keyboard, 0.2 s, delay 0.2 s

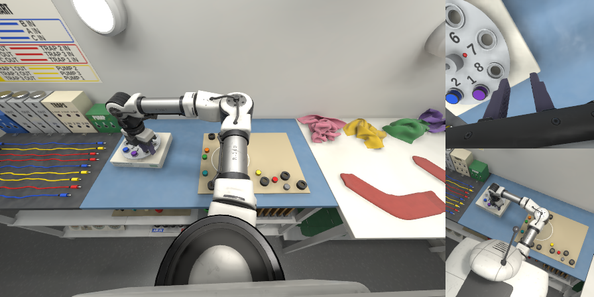R -319 496 408, 0 100 1, 93 0 -36, 31. Base. Head -2 50. Camera 600, 0 76 64, 100 0 0

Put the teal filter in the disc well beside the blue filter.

> d43 f7 s11
